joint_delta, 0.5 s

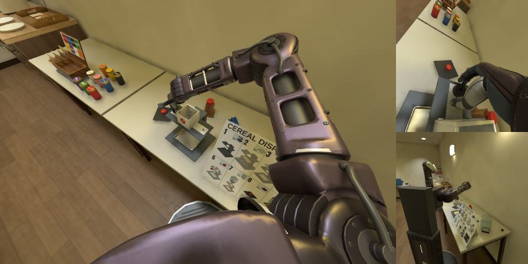R joints 102 22 -124 94 57 -46 82, 574 -26 178, 0 0 -100, 98 20 0, 38, tips 12 13 105, 20 63 105, 6 64 105, -8 34 52, -18 33 47. Torso joints 686. Base. Camera 121 -20 635, 54 -14 -83, -25 -97 0

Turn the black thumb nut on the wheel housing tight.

R502507498505503513479499t500501500i500500500m500500500r500499504l501499503 B500500500
